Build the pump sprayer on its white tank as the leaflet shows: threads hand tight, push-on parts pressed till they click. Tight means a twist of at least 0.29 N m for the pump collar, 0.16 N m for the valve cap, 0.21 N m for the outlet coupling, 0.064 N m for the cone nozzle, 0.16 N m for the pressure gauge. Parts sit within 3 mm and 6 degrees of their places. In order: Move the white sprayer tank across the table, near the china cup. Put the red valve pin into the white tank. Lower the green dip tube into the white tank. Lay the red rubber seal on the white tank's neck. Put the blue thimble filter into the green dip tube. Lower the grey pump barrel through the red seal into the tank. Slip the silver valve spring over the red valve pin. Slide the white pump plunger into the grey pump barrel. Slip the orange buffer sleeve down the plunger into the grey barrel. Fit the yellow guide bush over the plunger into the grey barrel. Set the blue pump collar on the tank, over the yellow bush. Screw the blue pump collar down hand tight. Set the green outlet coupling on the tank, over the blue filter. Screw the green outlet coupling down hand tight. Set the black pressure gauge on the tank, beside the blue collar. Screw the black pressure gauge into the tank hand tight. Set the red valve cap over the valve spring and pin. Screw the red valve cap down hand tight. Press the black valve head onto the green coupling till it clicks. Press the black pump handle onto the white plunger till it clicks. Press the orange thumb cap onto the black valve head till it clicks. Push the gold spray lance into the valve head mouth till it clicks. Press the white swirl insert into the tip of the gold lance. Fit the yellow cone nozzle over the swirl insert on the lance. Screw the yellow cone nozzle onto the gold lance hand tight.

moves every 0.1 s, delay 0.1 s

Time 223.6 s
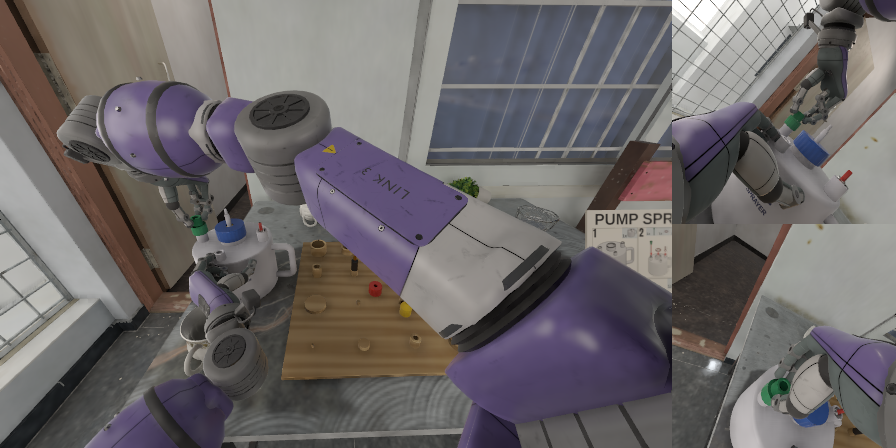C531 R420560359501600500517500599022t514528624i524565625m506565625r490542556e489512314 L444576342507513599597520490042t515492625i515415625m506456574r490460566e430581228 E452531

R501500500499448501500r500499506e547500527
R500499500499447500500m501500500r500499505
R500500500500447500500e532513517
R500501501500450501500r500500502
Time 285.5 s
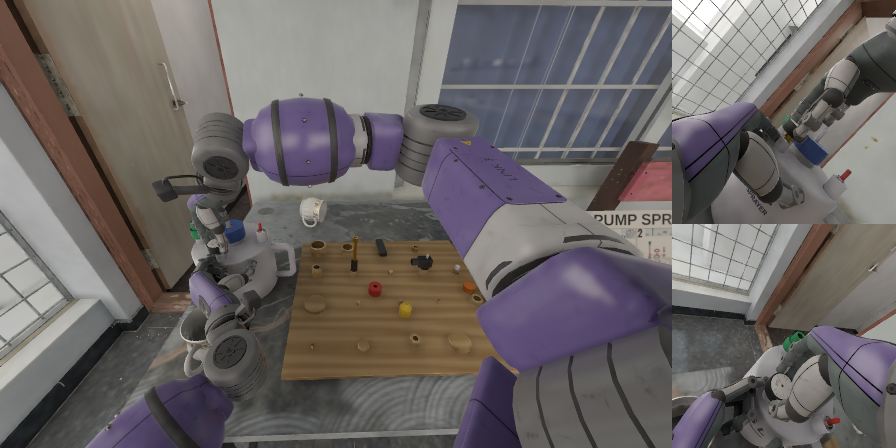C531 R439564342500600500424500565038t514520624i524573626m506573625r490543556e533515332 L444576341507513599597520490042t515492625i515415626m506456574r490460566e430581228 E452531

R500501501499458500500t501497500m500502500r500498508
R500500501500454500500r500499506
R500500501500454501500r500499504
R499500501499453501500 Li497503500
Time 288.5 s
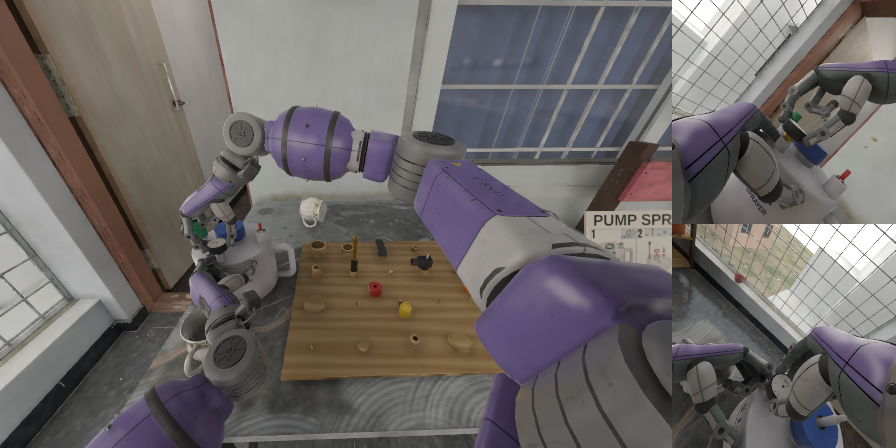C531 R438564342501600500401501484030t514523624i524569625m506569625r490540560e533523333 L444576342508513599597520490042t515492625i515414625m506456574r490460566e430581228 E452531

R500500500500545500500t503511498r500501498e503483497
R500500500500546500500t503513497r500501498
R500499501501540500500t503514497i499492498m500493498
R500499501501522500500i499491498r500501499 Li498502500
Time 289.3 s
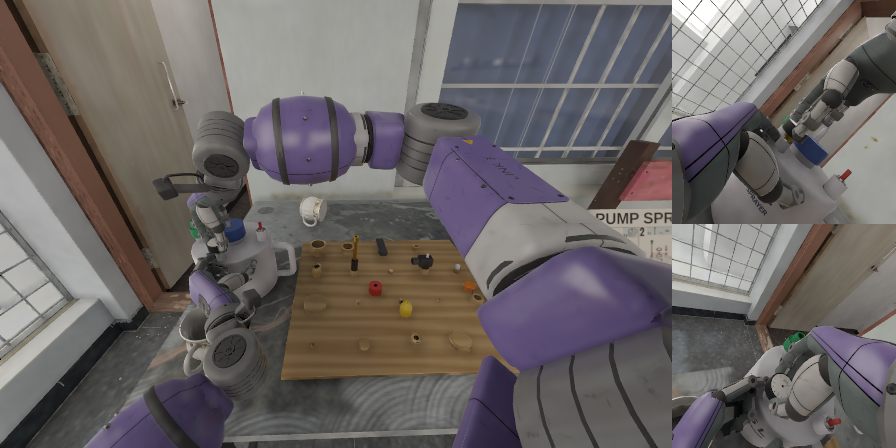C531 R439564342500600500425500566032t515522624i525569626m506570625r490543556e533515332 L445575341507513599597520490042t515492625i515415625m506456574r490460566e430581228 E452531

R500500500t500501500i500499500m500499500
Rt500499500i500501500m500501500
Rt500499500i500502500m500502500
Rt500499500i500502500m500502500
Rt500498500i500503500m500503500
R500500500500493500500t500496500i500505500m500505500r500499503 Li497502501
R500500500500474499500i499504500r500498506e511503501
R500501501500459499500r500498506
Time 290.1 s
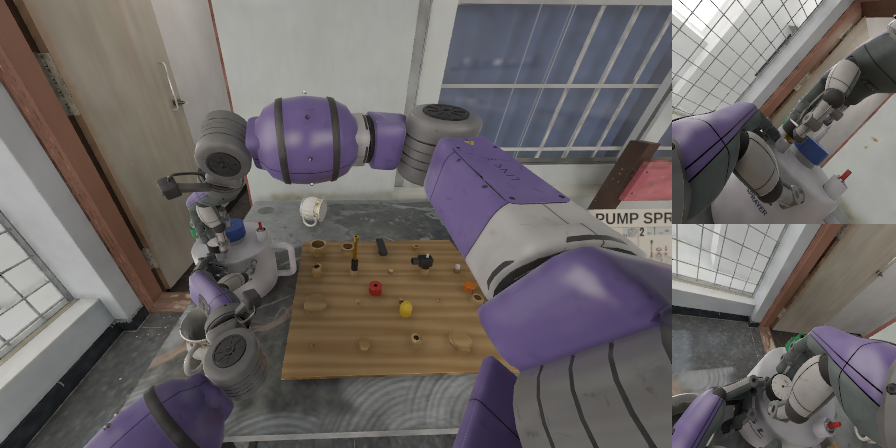C531 R439563341501600500415501553042t515518624i524575626m506576625r490542559e535516332 L445575341507513599597520490042t515492625i515415626m506456574r490460566e430581228 E452531

R500501502500455500500r500499505
R500501502499455501500r500499504 Li498501499
R499501501499453501500r500500503
R499501500500452500500
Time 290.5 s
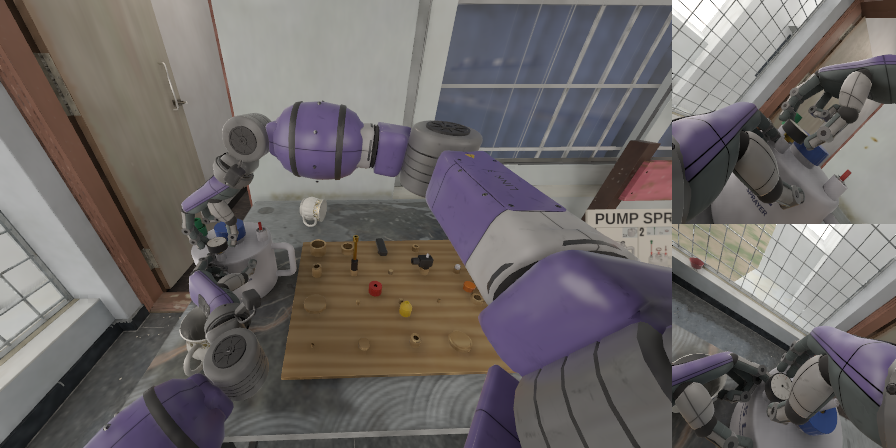C531 R439563342501600500400501494044t515518624i524576626m506576625r490540565e536520333 L445575341507513599597520490042t515492625i515415626m506456574r490460566e430581228 E452531

R499501500500450500500
R500501500500448500500
R500501500500450500500
R499501500500453499500
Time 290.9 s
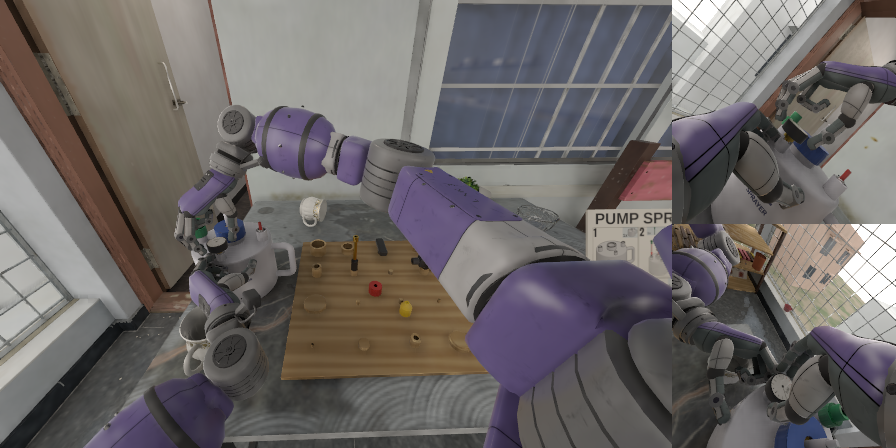C531 R439563342500600500432500427044t515518624i524576626m506576625r490540566e521526332 L445575341507513599597520490042t515492625i515414626m506456574r490460566e430581228 E452531

R499501500500466499500
R500500500500485499500 Li498502499
R501500501501496499500 Li498501499
hold
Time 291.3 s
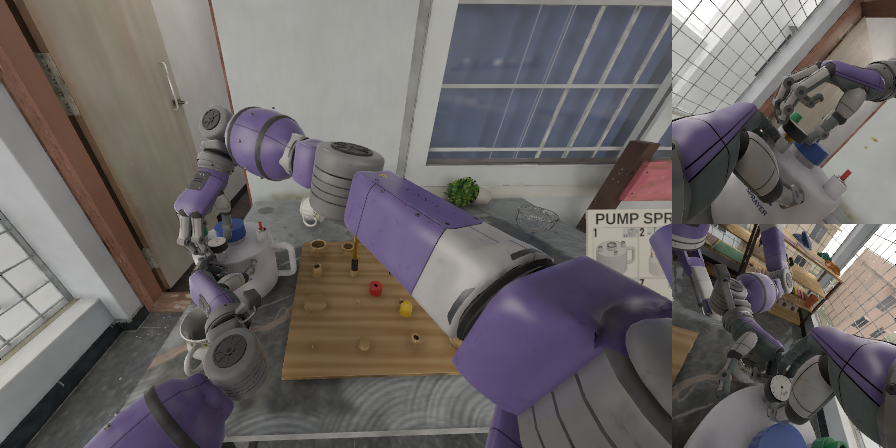C531 R439563341499600499466499406044t515518624i524576626m506576625r490540566e501526325 L445575341507513599597520490042t515492625i515414625m506456574r490460566e430581228 E452531

hold
Li498502500
Rt500503500i500497500m500497500
Rt500505500i500495500m500495500
R499500500500501500500i500495500m500495500
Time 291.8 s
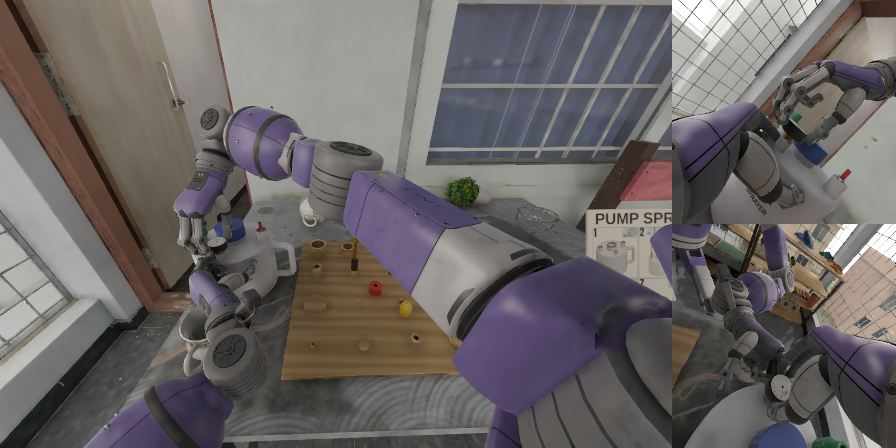C531 R439564342500600500466500406043t515518624i524575626m506576625r490540566e501526325 L445575341507513599597520490042t515492625i515414625m506456574r490460566e430581228 E452531

R499500500500500500500t500504500i500495500m500495500 Li498502500
Rt500502500i500499500m500499500
Rt501508499i500497499m500498499r500500499
R499500501500503500500t501516496i499494498m500495498r500500497
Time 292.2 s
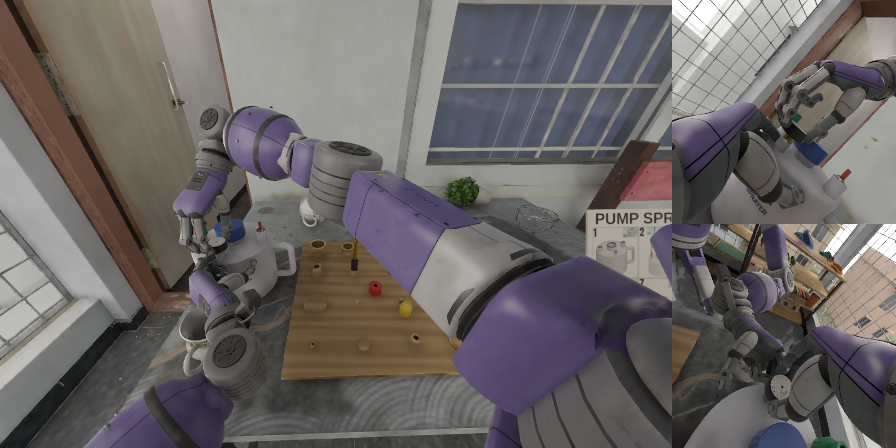C531 R438563341500600500466500406034t515521625i524570626m506570625r490540566e501526325 L445575341507513599597520490042t515492625i515414625m506456574r490460566e430581228 E452531

R499501501500519500500t501520495i499492498m500493497e527499513
R500501500500536500500t501518495i499492498r500500497
R501500500500547500500t502519496i499489498m500491498r500500497 Li498503501
R501500501500553500500e559497513
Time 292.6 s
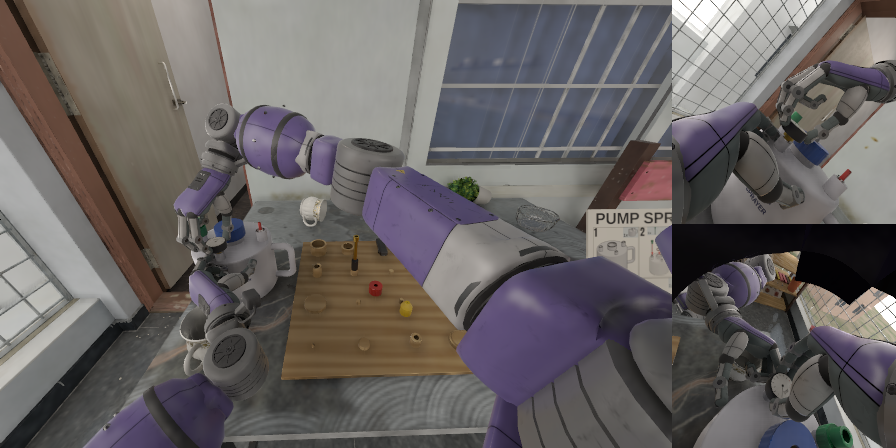C531 R438563342501600500442501419030t514524624i524570625m506570624r490540563e512526330 L445575341507513599597520490042t515492625i515414625m506456574r490460566e430581228 E452531

R501500501500551501500r500500497 Li498504500
R501500500500549501500t504517496i498490498
R500500500500548501500t504513497i498493498m499494498r500501497e527484499
R500501500500546501500t504510498i499494499m499495499
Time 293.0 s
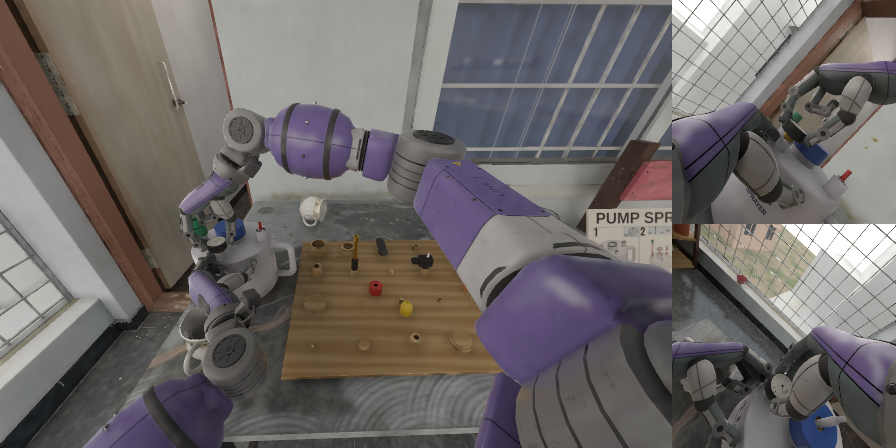C531 R439563342501600500402501482030t514524624i524569625m507569625r490541559e533523333 L445575341507513599597520490042t515492625i515414626m506456574r490460566e430581228 E452531

R500501500500546500500t503507498i499496499m500497499r500501498
R500500500500546500500r500501499
R500500501501542500500i499495499r500501499
R500500501501523500500t502510498i499493498m500495498e491492498
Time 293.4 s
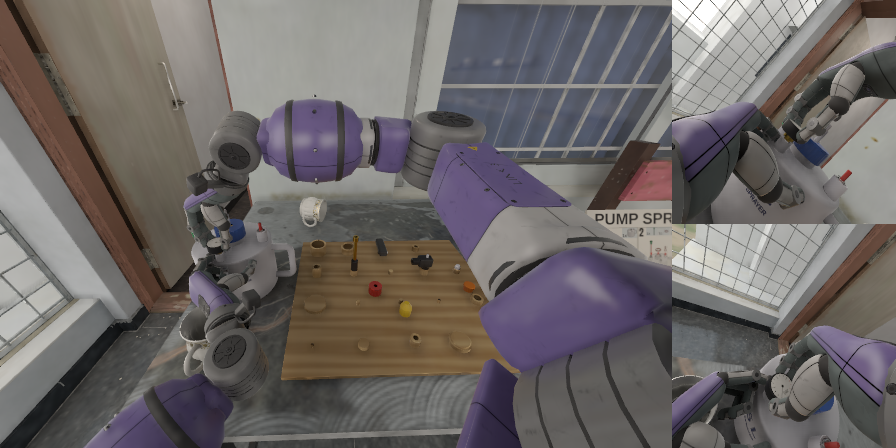C531 R439564341500600499413501550031t515523624i524570626m506570625r490542557e535517332 L444576341507513599597520490042t515492625i515415626m506456574r490460566e430581228 E452531

R500500501501507500500t502515497i499490498m499492498
Rt503518495i499489497m499491497
Rt503519495r500501500
Rt502513497i499493498m500494498
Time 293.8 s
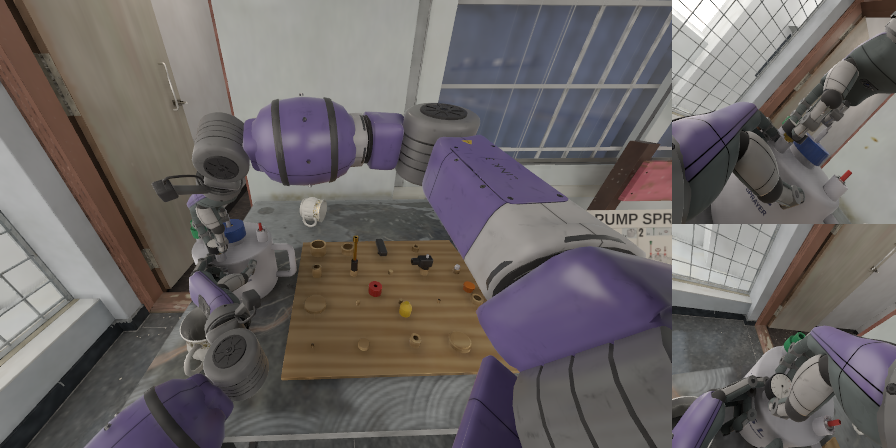C531 R439564342500600500425500566030t515524624i524569625m506569625r490543556e533515332 L444576341507513599597520490042t515492625i515415626m506456574r490460566e430581228 E452531

Rt500503500i499499500m500499500r500499500
R500500500499501500500t500499500i500501500m500501500r500499500
R500500500499500500500t500498500i500502500m500502500
Rt500498500i500502500m500502500
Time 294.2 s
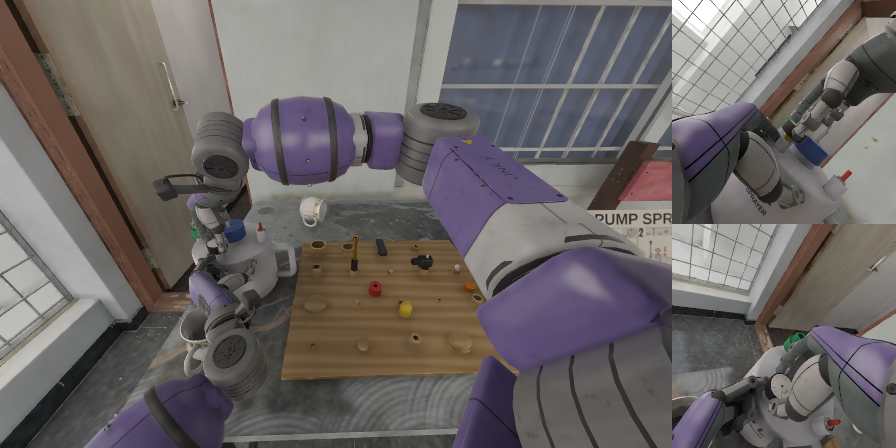C531 R439564342500600499425500567033t515522624i524571625m506570625r490542556e533515332 L444576341507513599597520490042t515492625i515415626m506456574r490460566e430581228 E452531

Rt500498500i500502500m500502500
R499500501500494500500t500496500i500505500m500505500r500499502
R499501501500477500500r500499505
R500501500500461500500r500498506
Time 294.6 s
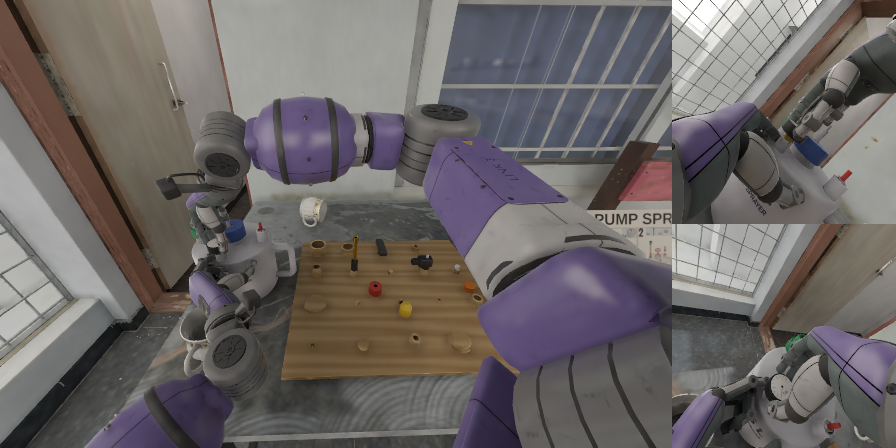C531 R438564342501600500416501554042t515518624i524576625m506575625r490541558e535516332 L444576341507513599597520490042t515492625i515415626m506456574r490460566e430581228 E452531

R501501501500455500500r500499506e507510502 Li498502499
R500500501500455500500r500499505
R499500501499453501500m501500500
R500501501499452500500r500500502 Li498503500
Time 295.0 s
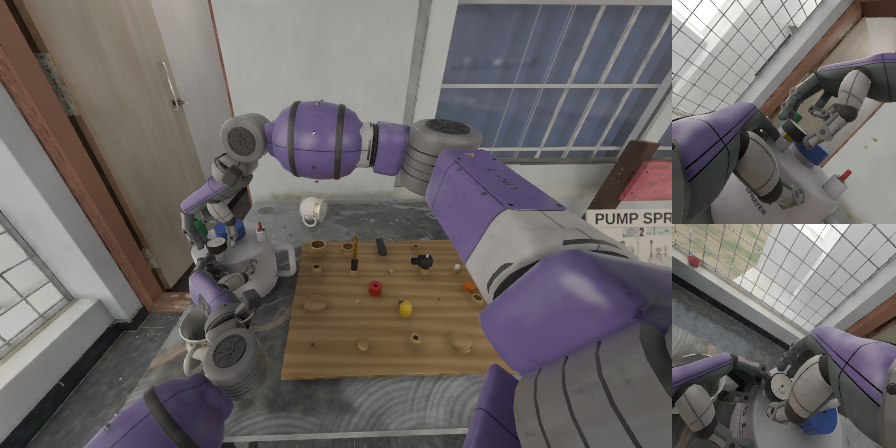C531 R439564342501600500400501496044t515518624i524577625m506576625r490540565e536520333 L444575341507513599597520490042t515492625i515414625m506456574r490460566e430581228 E452531

R500501501500450500500
R499501500500447500500
R499501500500449500500
R499501500500454500500
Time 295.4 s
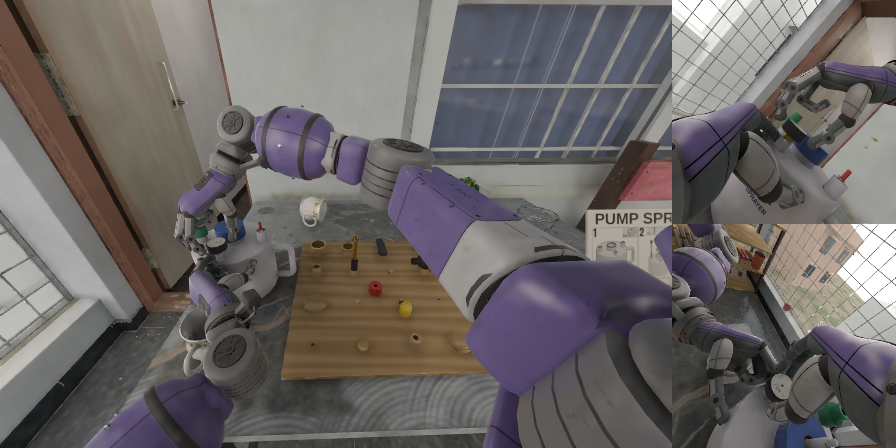C531 R438564342500600500438500422044t515517624i524577625m507576625r490540566e515526330 L445575341507513599597520490042t515492625i515414625m506456574r490460566e430581228 E452531

R500501500500465499500 Li498503500
R500500499500483499500
R500499500501495499500
hold
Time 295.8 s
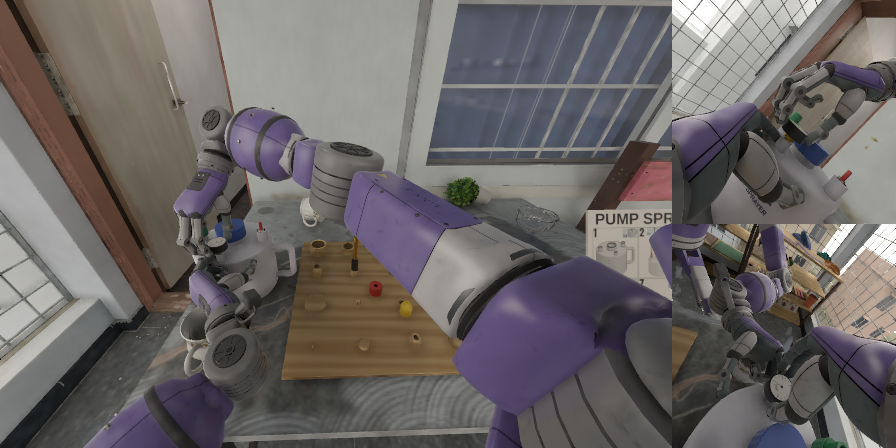C531 R438564341499600499466499406044t515517624i524577625m507576625r490540566e501526325 L444575341507513599597520490042t515492625i515415625m506456574r490460566e430581228 E452531

hold
Rt500505500i499495500m500495500
R500501501500501500500
Ri500495500m500495500
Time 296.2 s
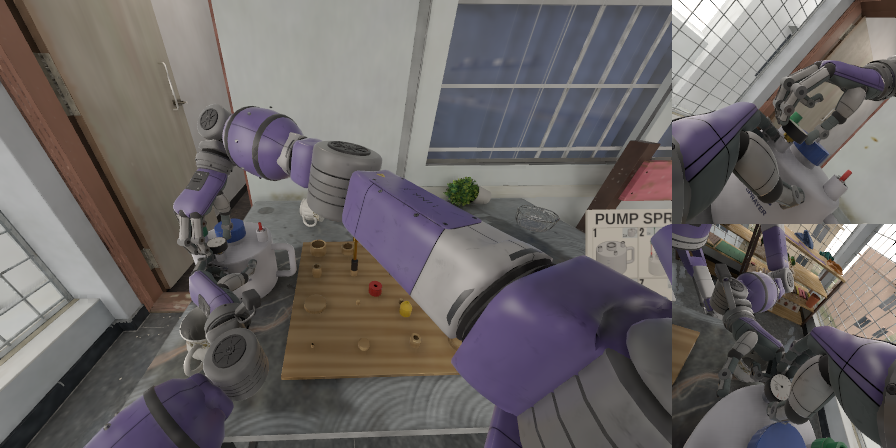C531 R438564342500600500466500406039t515520624i524574625m507574625r490540566e501526325 L444575341507513599597520490042t515492625i515415625m506456574r490460566e430581228 E452531

R500500500500500500500t500504500i500496500m500496500
R500500500i500498500m500499500
R500500501500503500500t501511498i499496499m499496499r500501498
R500501501500519499500t501518495i499493498m499493497r500500497e528500512
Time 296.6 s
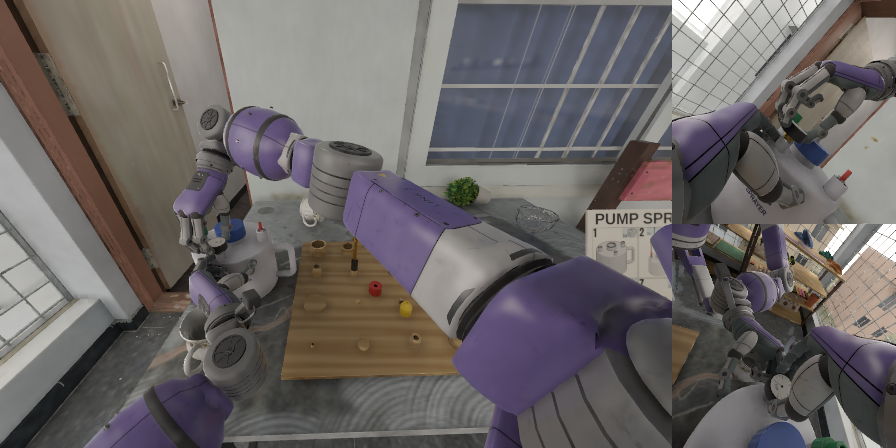C531 R438564342500600500465500406033t515522624i524570626m507570625r490540566e501526325 L444575341507513599597520490042t515492625i515415625m506456574r490460566e430581228 E452531

R500501500500536499500t501518495i499492498m499492497r500500497
R501500500500547500500t502519495i499489497m500491497r500500497
R500500500500552501500i499489498r500500497e558496513
R500500500500551501500r500500497
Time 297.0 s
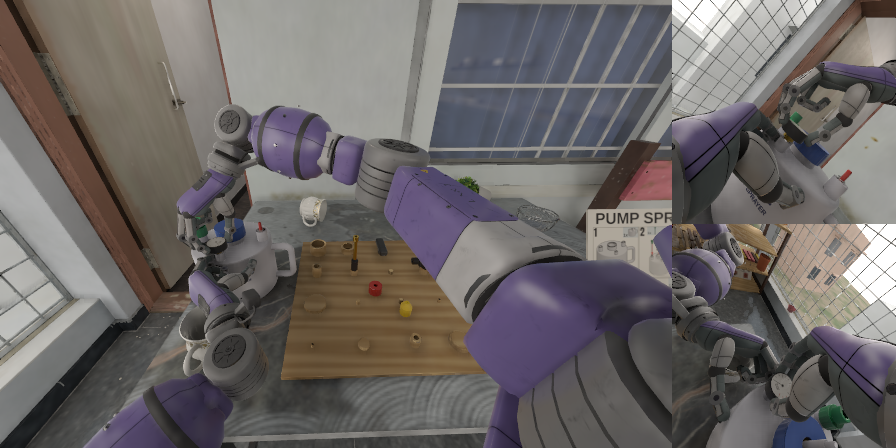C531 R439564342501600500420501440030t514524624i524569625m506569625r490541562e519526331 L444575341507513599597520490042t515492625i515415625m506456574r490460566e430581228 E452531

R500500500500548501500r500500497
R500500500500547501500
R500500500500547501500t503518496i498491498r500501497e515483498 Li497503501
R500500500500547500500t504516496i499492498m500492498
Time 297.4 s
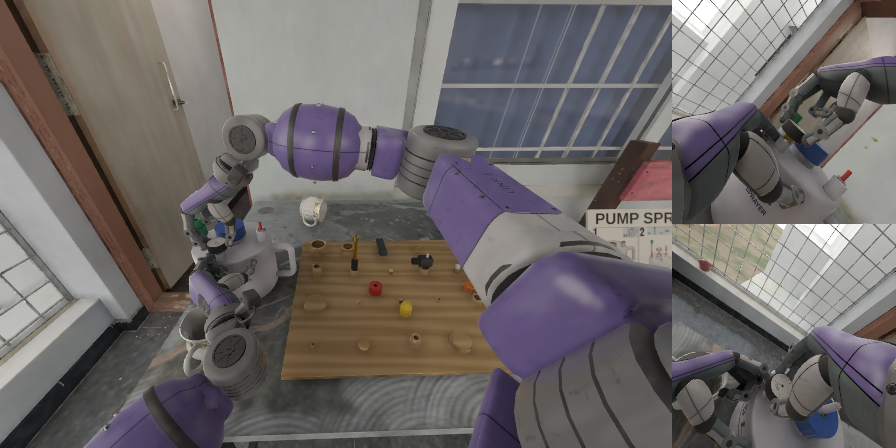C531 R439564342501600499401501517030t514524624i524569625m506569625r490541558e536520333 L444575341507513599597520490042t515492625i515415626m506456574r490460566e430581228 E452531

R500500500501546500500m500493498
R499500500501541500500t504514497i499492498r500501499
R499500500501524501500t504513497 Li498502499
Rr500502499
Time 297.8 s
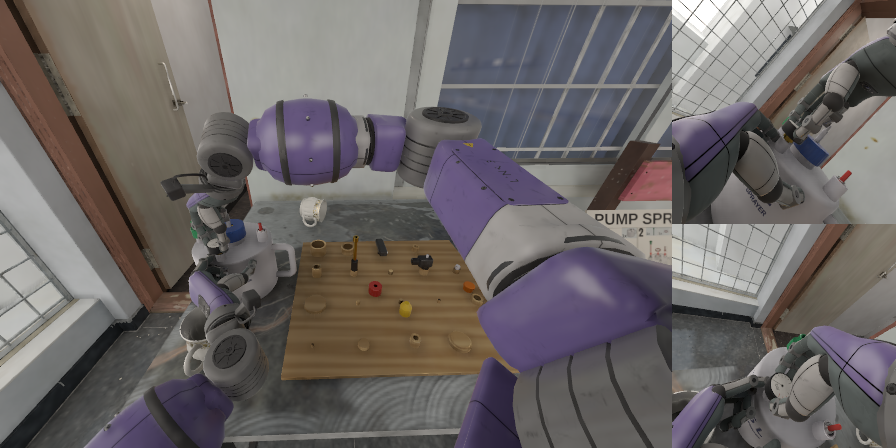C531 R439564342500600500424500564030t514524624i524569625m506569625r490542556e534516332 L444575341507513599597520490042t515492625i515415626m506456574r490460566e430581228 E452531

Ri499493498m500493498
R499500501500500499500
hold
Rt503515497i498492498
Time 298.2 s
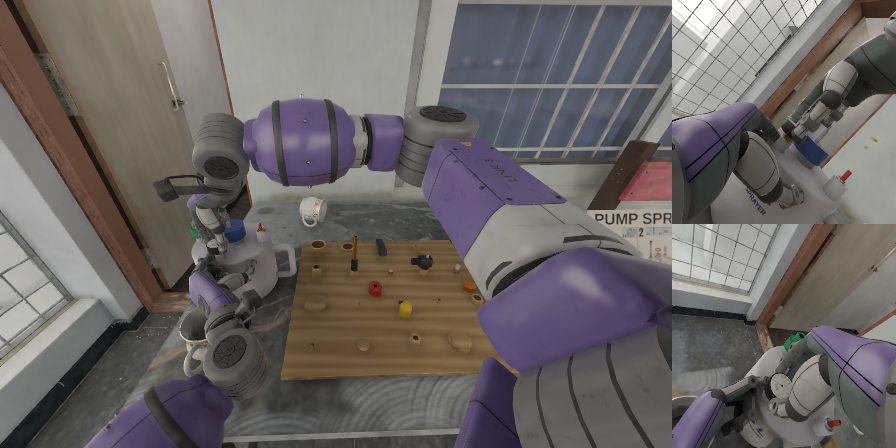C531 R439564342500600500425500566031t515523624i524569625m506569625r490544555e533516332 L444576341507513599597520490042t515492625i515414626m506456574r490460566e430581228 E452531

Rt502510498i499495499m500496499
Rt500502500i500499500m500499500 Li499502499
Rt500499500i500501500m500501500
R500500500t500499500i500502500m500502500
Rt500499500i500502500m500502500
Rt500498500i500503500m500503500 Li498503500
R500500501500494500500t500496500i500504500m500505500r500499502e504499500
R500501500500476500500i500504500r500497506
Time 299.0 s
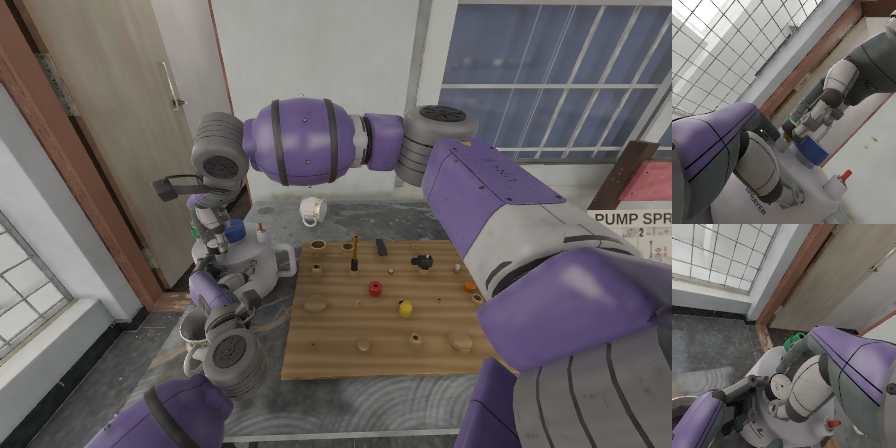C531 R439564342500600500425500566036t514521624i524572625m506572625r490544555e533516332 L444576341507513599597520490042t515492625i515414625m506456574r490460566e430581228 E452531

R500501501500461500500m500503500r500497507
R500501501499456500500r500498506
R500500501499454500500r500500505
R500500501500454500500r500500503
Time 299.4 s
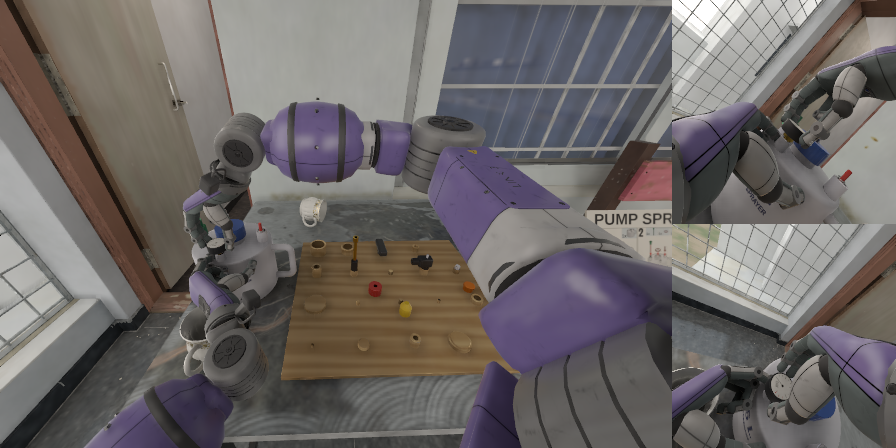C531 R439564342501600500403501522044t514517624i524576625m506576625r490540562e536520333 L444576341507513599597520490042t515492625i515414625m506456574r490460566e430581228 E452531

R500500501500452500500r500500502 Li497503501
R499501501500449500500
R499501500499448500500
R499501500499450500500
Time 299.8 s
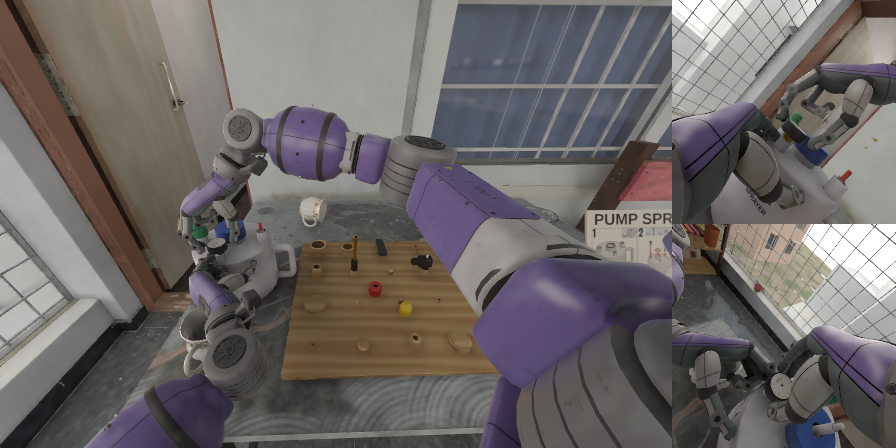C531 R438564342501600500413501451044t514517624i524576625m506576625r490540566e526526333 L444576341507513599597520490042t515492625i515415626m506456574r490460566e430581228 E452531

R499501500500454500500
R500501500501464500500 Li498502499
R500501500501482499500
hold
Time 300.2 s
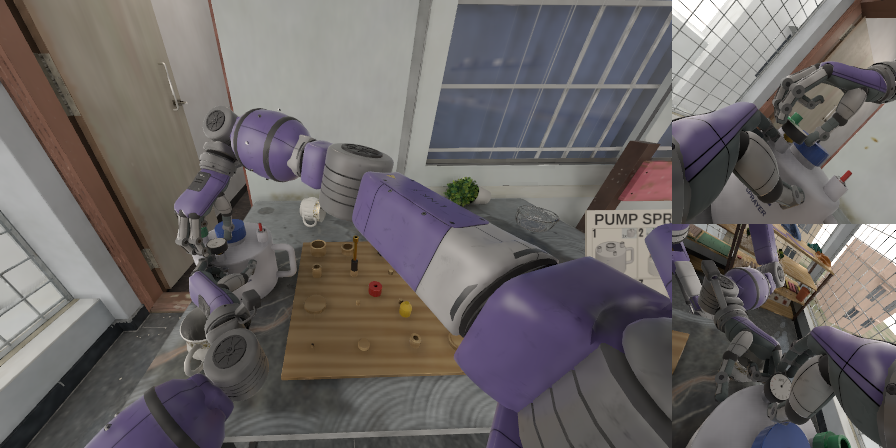C531 R438564342499600499462499407044t514517624i524576625m506576625r490540566e504527326 L444576341507513599597520490042t515492625i515415626m506456574r490460566e430581228 E452531

hold
Li498502500
R500500500
Rt501502500i500498500m500498500
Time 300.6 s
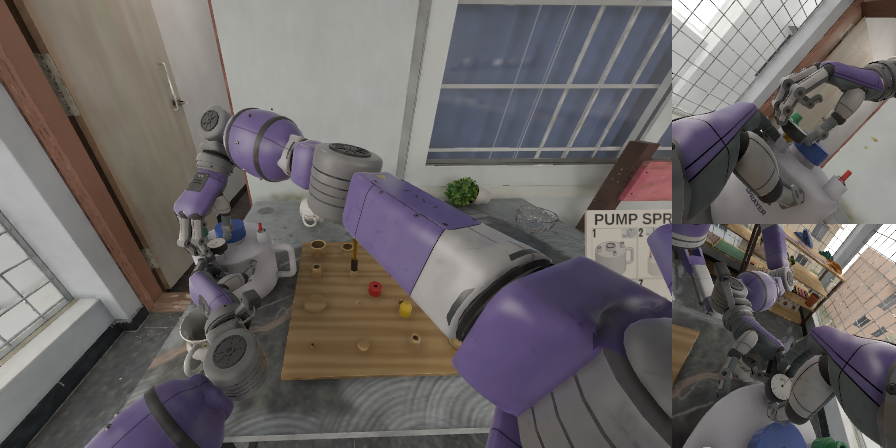C531 R438564342500600500466500406044t514517624i524576625m506576625r490540566e501526325 L444576341507513599597520490042t515492625i515414625m506456574r490460566e430581228 E452531

Rt501505500i500495500m500495500
hold
R500500501t500505500i500495500m500495500
Rt500504500m500496500
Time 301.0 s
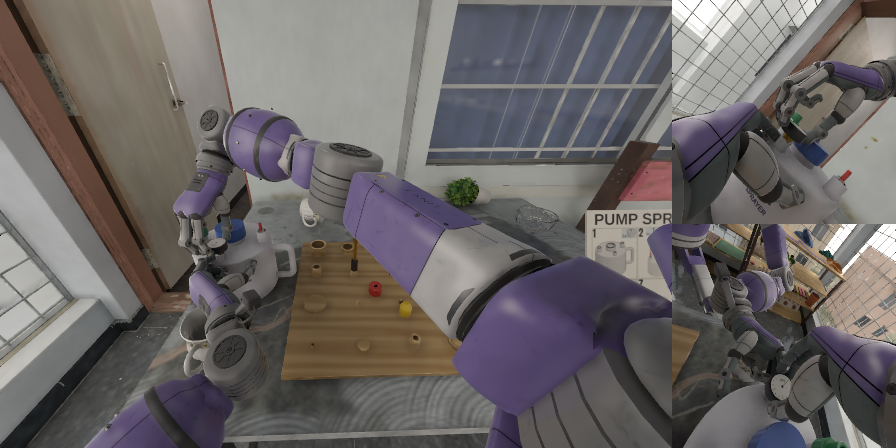C531 R438564342500600500466500406035t515521624i524571625m506572625r490540566e501526325 L444576341507513599597520490042t515492625i515414625m506456574r490460566e430581228 E452531

Rt500504499m500499499
R500501501500502500500t501511497i499495498m500496498r500500498
R500501501500517500500t501518495i499492498m499492497r500500497e527499512
R500500501500534500500t501518496i499491498
